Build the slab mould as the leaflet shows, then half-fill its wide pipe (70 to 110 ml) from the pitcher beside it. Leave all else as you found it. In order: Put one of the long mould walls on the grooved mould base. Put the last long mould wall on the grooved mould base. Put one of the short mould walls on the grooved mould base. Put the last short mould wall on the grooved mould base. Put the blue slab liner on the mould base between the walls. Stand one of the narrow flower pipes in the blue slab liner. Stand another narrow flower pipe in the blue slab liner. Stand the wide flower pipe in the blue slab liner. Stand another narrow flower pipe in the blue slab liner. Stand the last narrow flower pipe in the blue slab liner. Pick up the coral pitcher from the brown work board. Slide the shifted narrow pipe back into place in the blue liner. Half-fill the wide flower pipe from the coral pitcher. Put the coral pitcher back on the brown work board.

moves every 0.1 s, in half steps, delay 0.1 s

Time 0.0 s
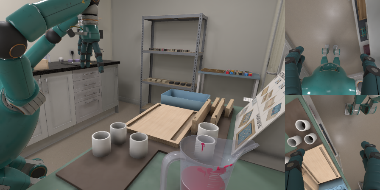C515 R453521422501600500437501577126t500425646i512574647m488574647e412500372 L416516521500600500563500422126t500575645i512426647m488426647e358493550

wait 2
L500502500
R500502500e497492497 Le498492505
Re497488493 Le497488508
Re499486492 Le495486508
Re501488491 Le497486510
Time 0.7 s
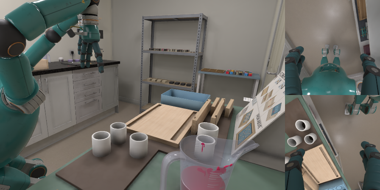C515 R453521422501600500437501578126t500425646i512574647m488574647e412498371 L416516521500600500563500422126t500575645i512426647m488426647e357491551

Re502484489 Le495482510
Re502482489 Le496480512
Re501480487 L501502502e494478513
R500502500e501476487 Le494476513
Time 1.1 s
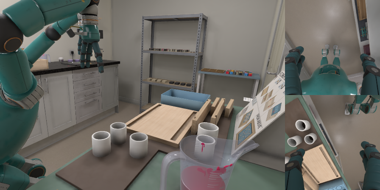C515 R453521422501600500437501578126t500425646i512574647m488574647e412494368 L416516521500600500563500422126t500575645i512426647m488426647e356487554

Re501474485 L500502500e494472513
Re503472484 Le494472513
Re503470486 L500502500e493470511
R500502500e501468487 Le493468509
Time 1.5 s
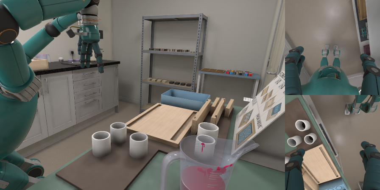C515 R453521422501600500437501578126t500425646i512574647m488574647e412488365 L416516521500600500563500422126t500575645i512426647m488426647e355481556

Re501466487 Le492468507
R500502500e502466489 L500502500e494468507
Re504466488 Le493468505
Re506466487 Le493466503
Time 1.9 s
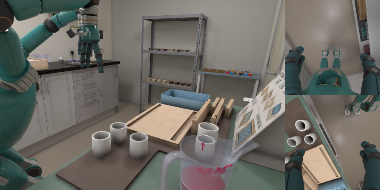C515 R453522422501600500437501578126t500425646i512574647m488574647e413481362 L416516521500600500563500422126t500575645i512426647m488426647e353474557

Re508464488 Le491464499
R498502501e510466488 Le492464497
Re512470487 Le491464493
R500500500500500500500e517476487 Le489466489
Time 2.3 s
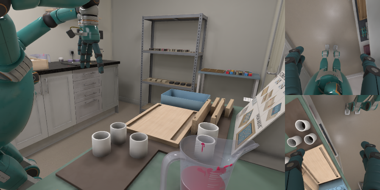C515 R453522422501600500437501578126t500425646i512574647m488574647e415474359 L416516521500600500563500422126t500575645i512426647m488426647e351466556

Re517484489 Le489470487
R500500500e517494489 L500500500e491476486
Re518500491 L500500500e491482488
R498498501e514504492 Le491482486
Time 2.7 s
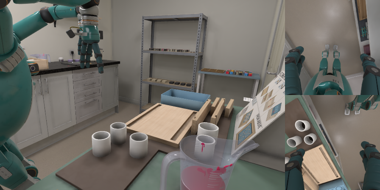C515 R453522422500600500437501578126t500425646i512574647m488574647e419472357 L416516521500600500563500422126t500575645i512426647m488426647e349461554

Re512506493 L500498500e493486488
R499498498 L498500501e495492491
Le493490492
hold
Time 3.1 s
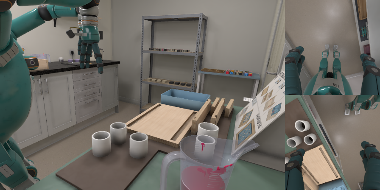C515 R453521422501600500437501578126t500425646i512574647m488574647e421474355 L416516521500600500563500422126t500575645i512426647m488426647e348458551

hold
hold
hold
R498496501
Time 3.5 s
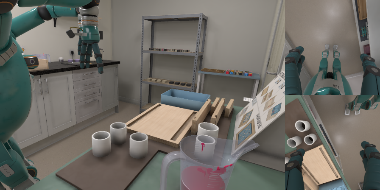C515 R453522422500600499437501578126t500425646i512574647m488574647e421474355 L416516521500600500563500422126t500575645i512426647m488426647e348458551

E569509
hold
hold
hold
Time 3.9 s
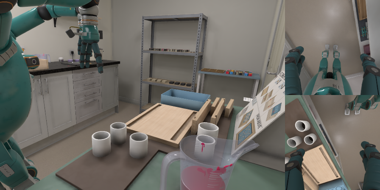C515 R453521422501600500437501578126t500425646i512574647m488574647e421474355 L416516521500600500563500422126t500575645i512426647m488426647e348458551

hold
hold
hold
B502501498
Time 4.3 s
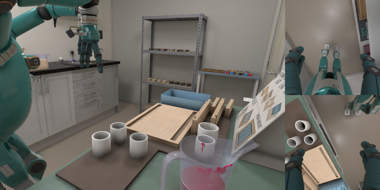C515 R453521422501600500437501578126t500425646i512574647m488574647e421474355 L416516521500600500563500422126t500575645i512426647m488426647e348458551

B507502492
B514503483
B522505474
B529507465
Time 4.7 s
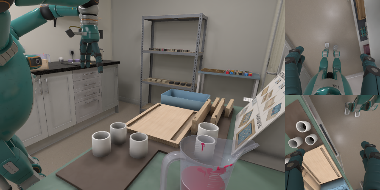C515 R454521421501600500441501580126t500425646i512574647m488574647e420474356 L422516521500600500559500419126t500575645i512426647m488426647e356458555

B536508457
B542509450
B547510444
B552511437
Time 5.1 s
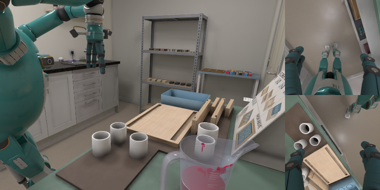C515 R460521417501600500453501588126t500425646i512574647m488574647e416474357 L442516521500600500547500412126t500575645i512426647m488426647e381458564

B557512432
B561512427
B564512423
B567512420
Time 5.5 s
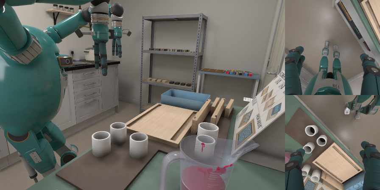C515 R466521409501600500473501596126t500425646i512574647m488574647e411474361 L472516515500600500527500404126t500575645i512426647m488426647e421458569

B569513418
B569513417
B570513417
B569513417
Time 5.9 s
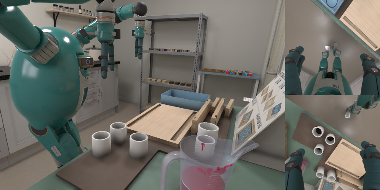C515 R472521399501600499497501600126t500425646i512574647m488574647e406474365 L503516500500600500502500400126t500575645i512426647m488426647e468458565

B568513419
B566512421
B563512425
B559512429
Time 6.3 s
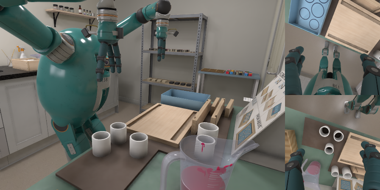C515 R475521388500600499521501598126t500425646i512574647m488574647e403474371 L529516479500600500479500402126t500575645i512426647m488426647e510458551

B554511435
B550510440
B544509447
B538509454
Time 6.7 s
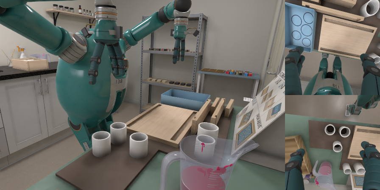C515 R476521379500600499538501592126t500425646i512574647m488574647e402474376 L545516459500600500461500408126t500575645i512426647m488426647e539458533

B532508462
B525506469
B518504478
B511503487
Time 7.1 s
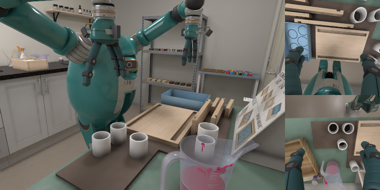C515 R475521375500600499547501588126t500425646i512574647m488574647e401474378 L552516447500600500453500412126t500575645i512426647m488426647e553458522

hold
hold
hold
hold
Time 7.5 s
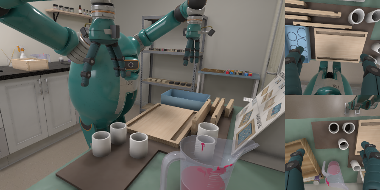C515 R475521375500600499548501588126t500425646i512574647m488574647e401474379 L552515447500600500452500412126t500575645i512426647m488426647e554458521

hold
hold
hold
hold
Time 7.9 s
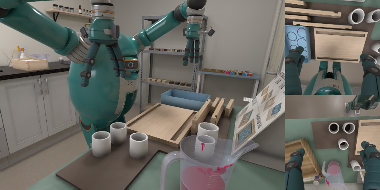C515 R475521375500600499548501588126t500425646i512574647m488574647e401474378 L553516446500600500452500412126t500575645i512426647m488426647e554458521

E503503
E521521
E551552
E584585
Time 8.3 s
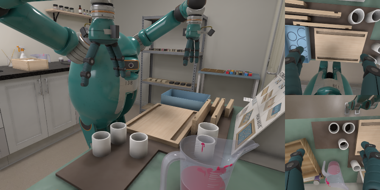C515 R475521375500600499548501588126t500425646i512574647m488574647e401474379 L553516446500600500452500412126t500575645i512426647m488426647e554458521

E608609
E614615
E600601
E569569
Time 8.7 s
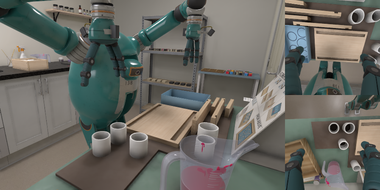C515 R475521375500600499548501588126t500425646i512574647m488574647e401474379 L553516446500600500452500412126t500575645i512426647m488426647e554458521

hold
hold
hold
hold
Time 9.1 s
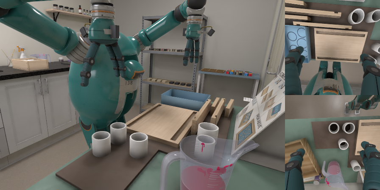C515 R475521375500600499548501588126t500425646i512574647m488574647e401474379 L553516446500600500452500412126t500575645i512426647m488426647e554458521

hold
hold
R506508501500490500500t500501500i500499500m500499500 L506510501500490500500t500498500i500502500m500502500
R512516503500478500500t500510500i500490500m500490500 L511522502500478500500t500490500i500510500m500510500
R518522504500470500500t500512500i500488500m500488500 L515530504500470500500t500488500i500512500m500512500
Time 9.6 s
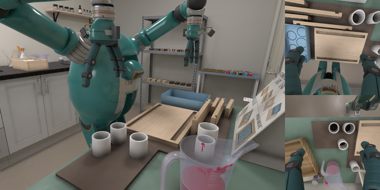C515 R476523375500600499541501591126t500428646i512571647m488571647e403475377 L554518446500600500459500409125t500572646i512430647m488430647e555459521

R520522503500468500500t500511499i500489499m500489499 L515532504500468500500t500489500i500511500m500511500
R518524504500466500500t500508499i500490499m500490499 L517534502500466500500t500492500i500511500m500511500
R519524506500464500500t500506500i500489500m500489500 L518536504500464500500t500494500i500511500m500511500
R521524504500464500500t500506500i500488500m500488500 L518536504500462500500t500495500i500511500m500511500
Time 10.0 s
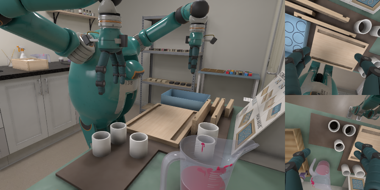C515 R480528376500600499517501599098t500441645i512556646m488556646e407481373 L557525447500600500483500401098t500559646i512444647m488444647e557461522

R521524504500464500500t500506500i500488500m500488500 L518536504500462500500t500494500i500511500m500511500
R521526504500464500500t500507500i500495500m500495500 L518536504500464500500t500493500i500511500m500511500
R521526504500464500500t500508500i500495500m500495500 L518536504500464500500t500492500i500511500m500511500
R521526504500464500500t500509500 L518536504500464500500t500492500i500511500m500511500
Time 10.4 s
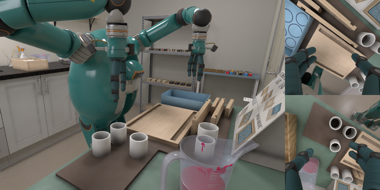C515 R485533377500600499490501599080t500449646i512546647m488546647e412487369 L561533448500600500511500401077t500552646i512457647m488457647e558463522

R521524504500464500500t500501500i500495500m500495500 L518536504500464500500t500491500i500512500m500512500e502504496
R521524504500464500500t500512500i500487499m500487499 L518536504500462500500t500491500i500512500m500512500
R520524503500464500500t500502500i500500501m500500501 L518536504500462500500t500491500i500512500m500512500
R520524503502462499500t500509499i500495500m500495500 L518536504500464500500t500490500i500507500m500507500
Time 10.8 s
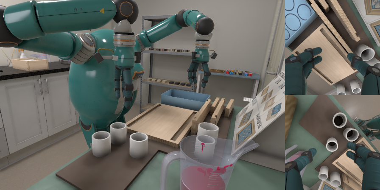C515 R489538377500600499463500593063t500458646i512538646m488538646e417494367 L565541449500600500538500407053t500541646i512471647m488471647e559465521

R521526504502462499500t500497500i500506500m500506500 L518536504500464500500t500489500i500506500m500506500
R519526506500464500500 L517536502500462500500t500488500i500504500m500504500
R519524506500464500500t500496500 L517536502500462500500i500501500m500501500
R521524504500464500500 L518536504500464500500t500491498i500509498m500509498
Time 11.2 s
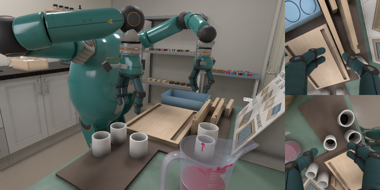C515 R494544378500600500439500579070t500456646i512542646m488542646e422499365 L569549450500600500562500421035t500528646i512477647m488477647e560468520

R520524503500466500500 L518536504500464497500t500496500i500501500m500501500
R517520502499472498500 L518534504500464497500t500492497i500506498m500506498
R512516503499476498500 L517532502500466500500t500499500i500498500m500498500
R507510502500486500500 L515530504500470500500
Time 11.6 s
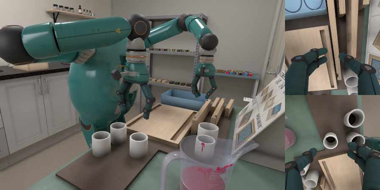C515 R497548379500600500423500564071t500455645i512543646m488543646e425504364 L573556450500600500580500440023t500521644i512481646m488481646e561471519

R504504502 L512524503500476500500i500497501m500497501
R502500499500498500500 L506514501500486500500
hold
L500500500
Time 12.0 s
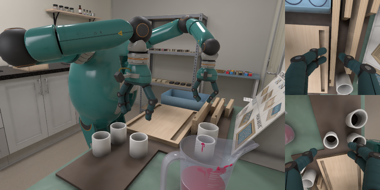C515 R498549379500600500421500562071t500455645i512543646m488543646e426504364 L574559451500600501587500450028t500523645i512478646m488478646e561473518

hold
hold
L503508500
L503518500
L504534499
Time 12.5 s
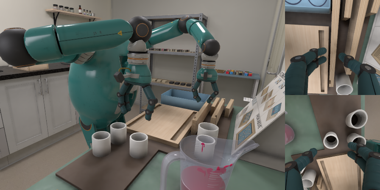C515 R498549379500600500421500562071t500455645i512543646m488543646e426504364 L575561451500600501587500450028t500523645i512478647m488478647e562474518

L504546499
L503550500
L500548500
L500536500
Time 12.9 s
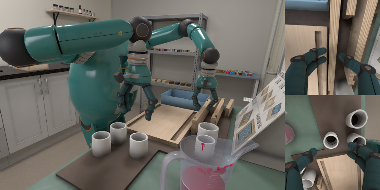C515 R498549379500600500421500562071t500455645i512543646m488543646e426504364 L575571451500600501587500450028t500523645i512478647m488478647e563479516

L500524500
L500510500
hold
L500500500
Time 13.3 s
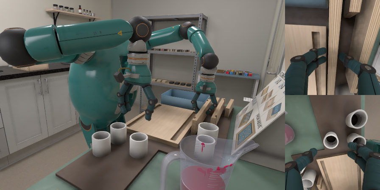C515 R498549379500600500421500562071t500455645i512543646m488543646e426504364 L575574451500600501587500450028t500523645i512478647m488478647e563481515

hold
Lt500497500i500504500m500504500
Lt500496500i500505500m500505500
Lt500496500i500505500m500505500
Lt500496500i500505500m500505500
Lt500496500i500505500m500505500
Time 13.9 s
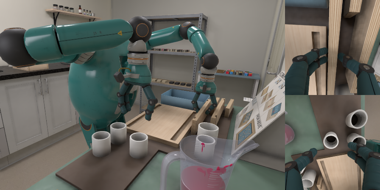C515 R498549379500600500421500562071t500455645i512543646m488543646e426504364 L575574451500600501587500450019t500519645i512483647m488483647e563481515

Lt500496500i500505500m500505500
Lt500499500i500501500m500501500
Lt500488495i500509496m500509496
Lt500476487i500518491m500518491
Lt500469481i500525487m500524487
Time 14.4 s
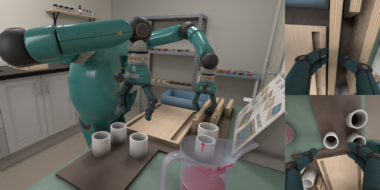C515 R498549379500600500421500562071t500455645i512543646m488543646e426504364 L575574451500600501587500450013t500516645i512486646m488486646e563481515

L500498500t500470482i500524488
L500488500t500471483m500524488
L500476500t500471484
L500454500
